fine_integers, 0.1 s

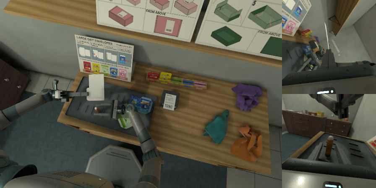R 473 168 48, -17 95 -26, 99 17 0, 55. L 520 202 226, 22 -97 11, -34 3 94, 0. Base. Camera 260 -195 1131, 35 7 -93, 23 -97 1
47293,16806,4765,-12517,-14939,-9648,5468,51964,20170,22586,14772,-750,4528,0,0,0,0

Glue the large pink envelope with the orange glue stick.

47285,16796,4759,-12523,-14941,-9640,1468,51961,20179,22592,14772,-751,4529,0,-2,-20,4
